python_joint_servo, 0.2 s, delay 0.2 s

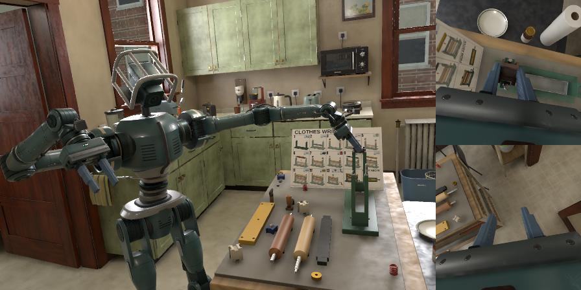R joints 108 72 -79 96 -88 78 10, 531 -386 388, 62 17 -76, 26 -97 0, 45. L joints 100 61 -99 39 -93 59 10, 590 679 241, 49 30 -82, 51 -86 -1, 29. Torso joints 490. Base. Camera 1371 -654 655, -78 59 -23, 62 78 -10
right.servo_j([1.885, 1.263, -1.371, 1.668, -1.539, 1.365, 0.173])
right.gripper.move(0.045)
left.servo_j([1.743, 1.058, -1.728, 0.688, -1.626, 1.030, 0.182])
left.gripper.move(0.029)
torso.move(0.490)
base.move(0.000, 0.000, 0.000)

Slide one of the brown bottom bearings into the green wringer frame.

right.servo_j([1.884, 1.262, -1.371, 1.667, -1.539, 1.365, 0.173])
left.servo_j([1.720, 1.057, -1.727, 0.688, -1.619, 1.011, 0.184])
left.gripper.move(0.027)
